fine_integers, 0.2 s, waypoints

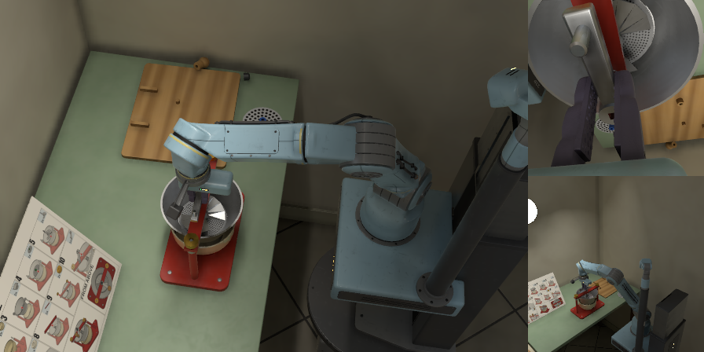R 515 189 225, 0 -1 -100, 100 0 0, 15. Base. Camera 324 932 1473, 4 -55 -84, -99 -13 4
51529,18852,22457,22163,22164,-71,1489,0,0,0

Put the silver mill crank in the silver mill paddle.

51461,19220,21823,22184,22183,-57,0,2,34,0
